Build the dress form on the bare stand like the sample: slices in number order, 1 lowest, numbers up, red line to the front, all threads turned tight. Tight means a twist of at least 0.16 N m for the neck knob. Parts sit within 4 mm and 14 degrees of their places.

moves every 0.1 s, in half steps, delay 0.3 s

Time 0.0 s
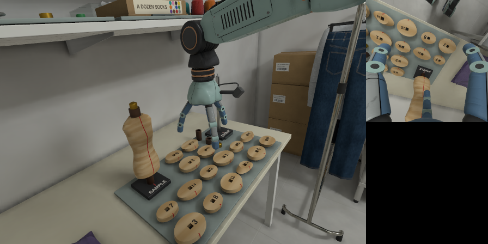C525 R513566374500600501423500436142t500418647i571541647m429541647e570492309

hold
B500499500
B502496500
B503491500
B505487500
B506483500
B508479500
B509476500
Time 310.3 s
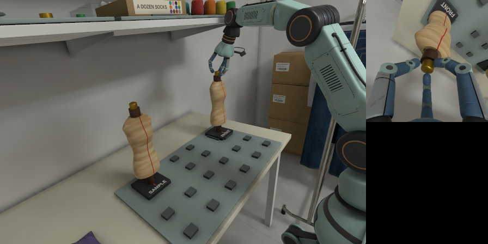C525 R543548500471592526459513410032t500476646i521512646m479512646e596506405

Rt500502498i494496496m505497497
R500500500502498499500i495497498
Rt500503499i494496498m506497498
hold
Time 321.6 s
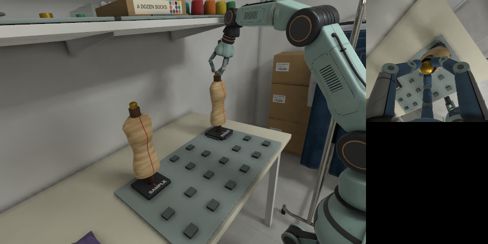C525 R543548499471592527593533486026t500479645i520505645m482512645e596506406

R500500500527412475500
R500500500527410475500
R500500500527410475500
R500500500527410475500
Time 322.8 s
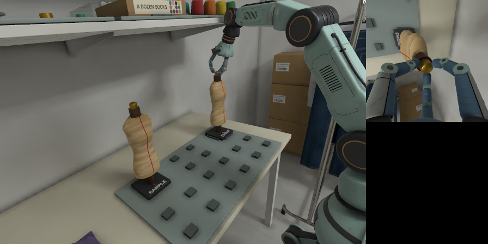C525 R543548500471592526466464587027t500477646i518510646m482511646e596506406

hold
R500500500496508501500i498498499
R500500500487540511500t500503499i497498499m502499500
R500502500478572521500
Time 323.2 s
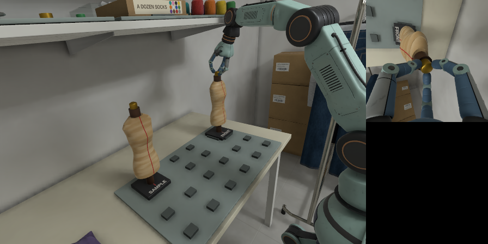C525 R543548499471592527462463585023t500480646i516510645m484509645e596506405

R500500500475586524500
R500500500473588525500i495498499m502498499
R500502500471590525500
R501502502471590525500t500504499m502496499
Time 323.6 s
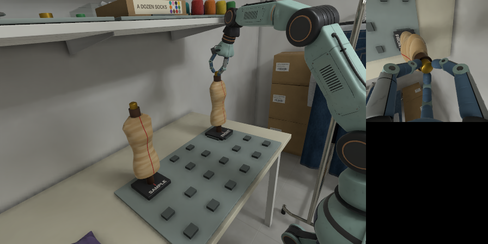C525 R543548499471592527500472596023t500480646i517509646m484510646e596506405

R499502503473588525500i495500498m503495498
R498502501473588525500
R500502500471588525500t500504498i495501498m503494498
R500502500471590525500
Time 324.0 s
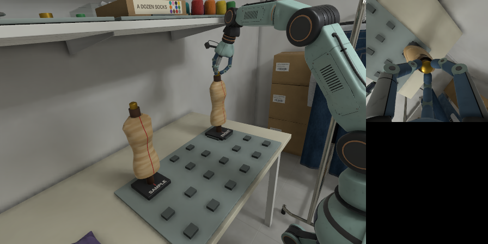C525 R543548499471592527565499576022t500480646i516507646m484511646e596506405

R498502501473590525500
R498502501471590525500t500503499i498501500m501496499
R498502501471592525500
R498502501471590525500t500502499i498500499
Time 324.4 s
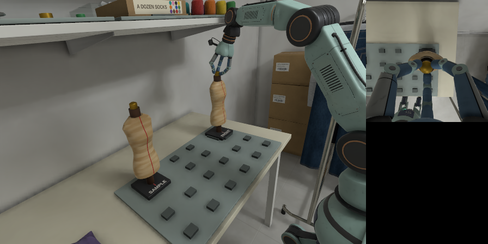C525 R543548499471592527595525517022t500480646i515509645m484510646e597506405

R498502501473588525500t500501500i499499500m502499500
R501502502474582522500t500498500i500500499m501502500
R498500501484554514500t500497500i501501499m499502499
R498500501493520505500m499501499
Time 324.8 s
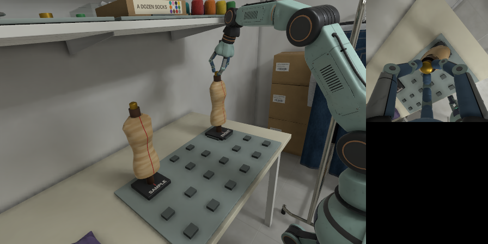C525 R543548499471592526576539448023t500481646i516509646m483509646e597506405

Ri500501500
hold
R500500500504492499500t500498500i501501500m498501500
R500500500513460489500
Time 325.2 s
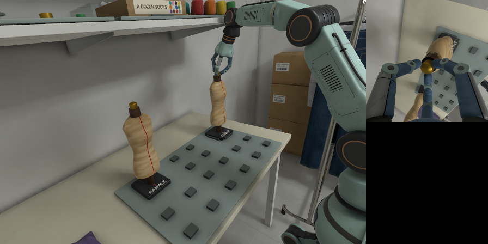C525 R543548499471592526552538423027t500478646i518510645m482512645e596506406

R500500500522426479500
R500500500527410475500t500499501i503501501m498500501
R500500500529408475500t500498501m498500501
R500500500529410475500i503501501m498500501
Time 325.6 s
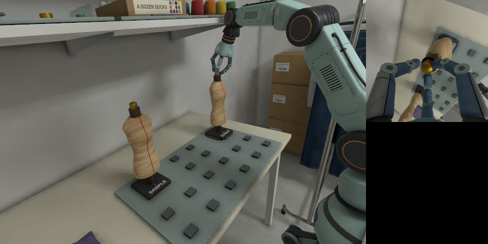C525 R543548499471592526568539439030t500476646i519511645m481513645e596506406

R500500500529408475500
R500500500529406475500m499500500
R500500500529406475500i501501500m499500500
R500500500529408475500
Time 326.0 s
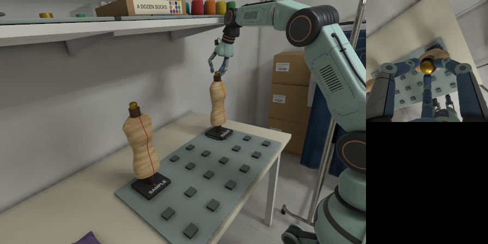C525 R543548499471592527596528506034t500475647i521512646m479513646e596506405

R500500500529410475500
R500500500529410475500
R500500500525412476500
R501502502517428488500
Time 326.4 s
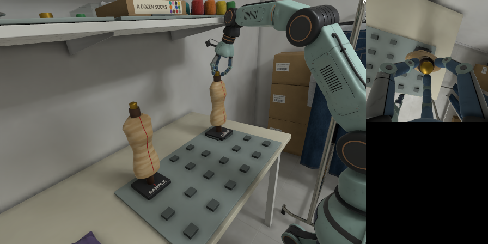C525 R543548499471592527570501572035t500474647i522513646m478513646e596506405

R503504503508444497500
R503504503503452503500
R501504504503456503500t500504500i497498500m503498500
R501504502503460501500t500507498i492495497m508495497
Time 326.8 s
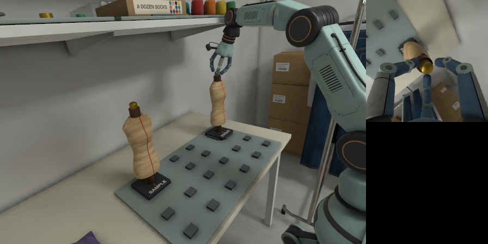C525 R543549499468592524517481597036t500474647i522513646m478513646e597507407

R503502501501466502500t500503500i497498500m503498500
R503502501501480502500t500507497i492495496m509495496
Rt500508497i490494496m509495496
Rt500503499i497498499m502499499
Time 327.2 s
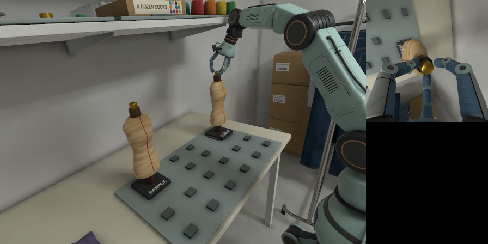C525 R543549500461591514486479597026t500479646i518510645m482510645e597510412

R500500500t500501500i499499500m501499500
Rt500503499i496497499m503497499
Rt500510496i488493494m511493494
Rt500517492i480488488m519489488
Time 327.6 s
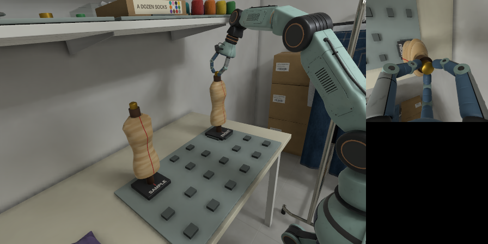C525 R543549500459591512481478596024t500480646i518511645m483510645e598510413

Rt500518490i478487486m521487486
R500502500500502500500
R499502498500514500500
R499500498500528500500t500521489i476486484m524485483
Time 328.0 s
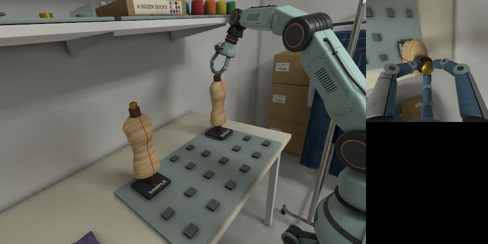C525 R543549500459591512481479596023t500480646i517510645m484510645e598510413

R499500498500532500500t500523487i473484480m527483480
R499500498501534502500t500525485i469484477m529481477
R497500497501534502500t500525486
R497500497500534500500
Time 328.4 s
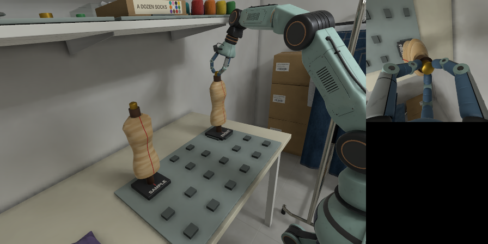C525 R543549500462591518494479598023t500481645i518508645m484511645e598508409

R497500499500534500500t500524486
R498500501501534502500
R497500499501534502500m525481480
R497498499502534499500
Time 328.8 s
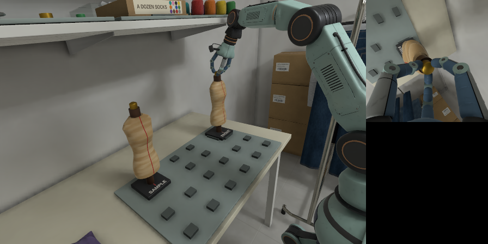C525 R543549499467591525516479596020t500483644i519507645m487511644e597505405

R498498501502534499500
R496498499500536500500t500522487i466488477m523479480
R496498501500536500500
R496498501502532499500
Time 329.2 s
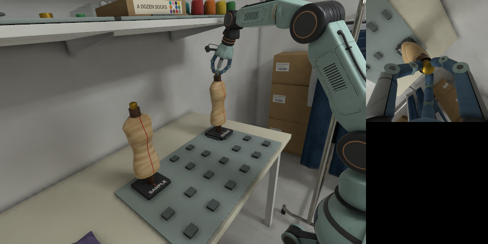C525 R543549499475591534542479588020t500483644i520505645m489512644e597503401

R498498501502522499500i465490477m522477480
hold
hold
Rt500517491i474489484m519485486
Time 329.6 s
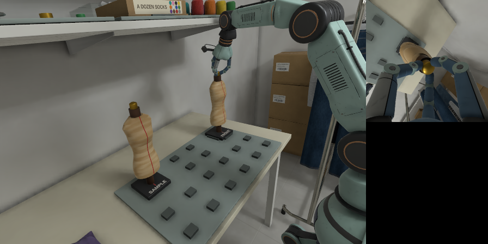C525 R543549499484591539562479575020t500483644i520505645m489513644e595503400

Rt500506497i490497496m506493496
Rt500499500i501501500m499500500
Rt500498500i501501500m498501500
Ri501501500
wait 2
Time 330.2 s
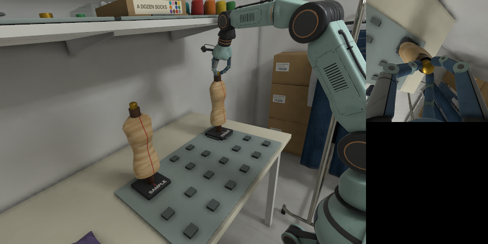C525 R543549499484591540564479574025t500480644i522505645m487515645e595503400

hold
R500500500504472488500t500500499m499500500
R500500500509444478500
R501502502511436473500
R501500502510436475500
R501500502502450489500
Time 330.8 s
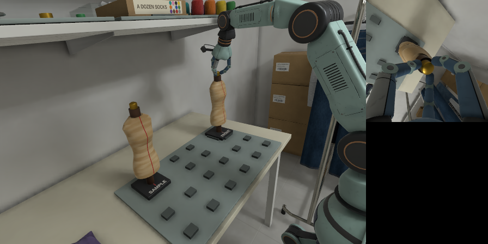C525 R543549499484591539551473582026t500480644i522506645m486515644e595503400

R503500503492466503500t500500501
R503502503489470510500
R503500503488472513500
R503500503487472511500t500501500
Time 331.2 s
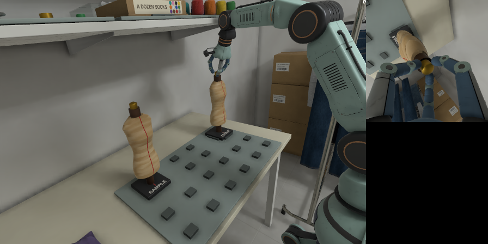C525 R543549499480591536510465593027t500479644i522506645m486515644e596504402

R502500506487472511500t500496502i499506501m494497502
R501500504489476510500t500503499i490501497m503491498
R503502501491480510500t500511496i481494492m513487493
Rt500517492i477489487m520487487
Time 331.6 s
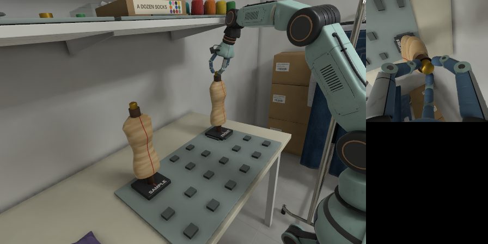C525 R543549499466592522491474596027t500479645i522506645m486515645e597508409

R500500500498496501500t500512495i481490490m517489490
Rt500509496i484492492m514491492
Rt500507497i487493494m512493494
Rt500509496i485492492m514492493
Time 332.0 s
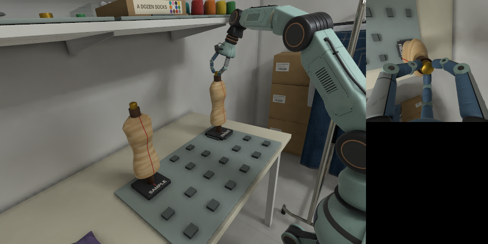C525 R543549500459590512481478596021t500481644i517509645m485509644e597510413

Rt500518490i475486483m524486484
R502500499500502500500t500522487i470484478m528484479
R501500497500514500500i470484478
R501500497500528500500
R499500496500534500500
R499500496500534500500i469484478m526483480
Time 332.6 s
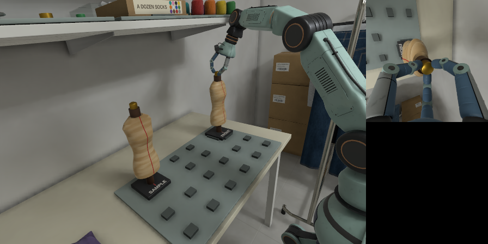C525 R543549500460591513483478596020t500482644i517508644m486509644e598509411

R497498499500534500500
R497498499500534500500t500520489i467487478m524481480
R495498498500534500500
R493500498500536500500i464490477m521480481
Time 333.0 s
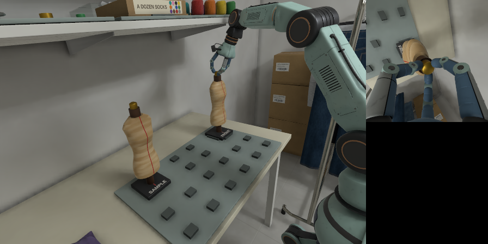C525 R543549500463591521503479598020t500483643i519507645m488511644e598506407

R494502500500536500500i463490476m520479482
R496502499500536500500
R496502501500536500500i464493477m520476480
R496506501499536498500i468495479m520475480
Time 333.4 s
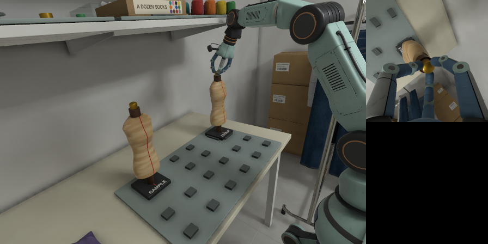C525 R543549499470591529528479594020t500483643i520504645m490513643e598504403

R496506501499536498500
R498506501500532500500i467498480m520473479
R499506503500522500500m519471479
Rt501517491i466500480m518470479
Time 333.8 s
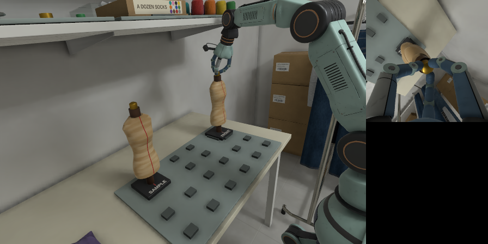C525 R543548499478590537552479583017t500484643i516502643m490514644e596503400

Rt501517491i465501479m518469478
hold
Rt501513494i472500485m517475483
R501508504499502498500t500504498i491499496m506492496
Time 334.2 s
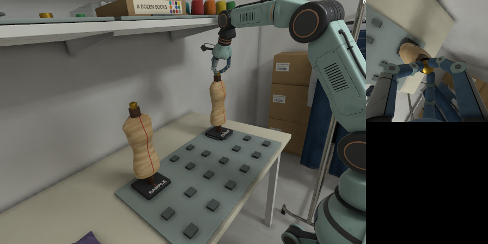C525 R543548499484590540563479574018t500484642i517500643m491515644e595503400

Rt500499500i501501500m499500500
Rt500498500i502501500m498501500
Ri501501500
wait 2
R502498499t500494501i507507502m491503501
R503490497t500480503i517515503m480507502
R508472487t500478503i517518503m481504502
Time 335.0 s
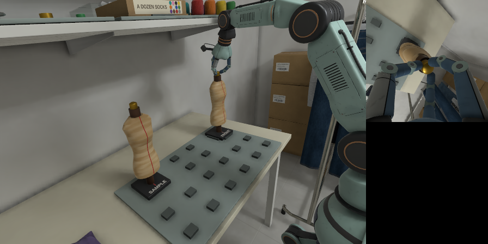C525 R543549499484590540564479574022t500482643i519500642m489516644e595503400

R514454474t500488502i509512502m487501501
R526448461t500498501i502505501m494499501
R540452452m497499501
R548464449i499500500
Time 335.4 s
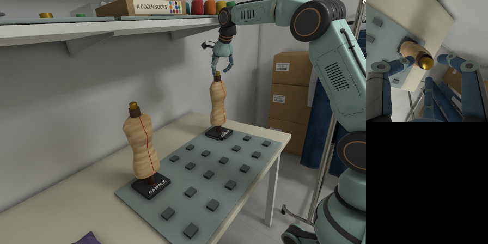C525 R544543496484591540564479574060t500461646i534517646m470520646e597501397

R545476452
R534484464i499501500
R520490480t500499500
R510496492
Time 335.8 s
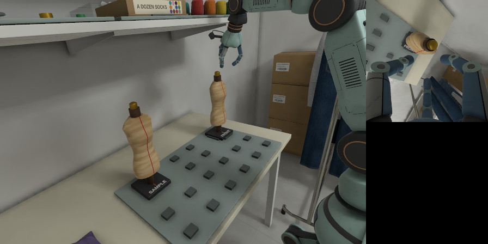C525 R552535486484590540564479574060t500463646i534518646m467520647e602497389

hold
hold
hold
hold
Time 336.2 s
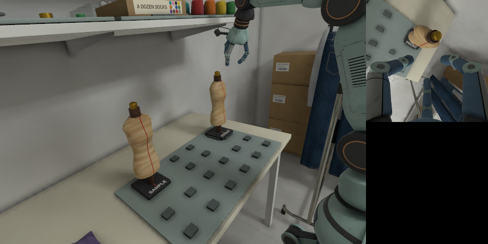C525 R557533482484590540564479574060t500462646i533519646m467520647e605494382

hold
hold
hold
hold
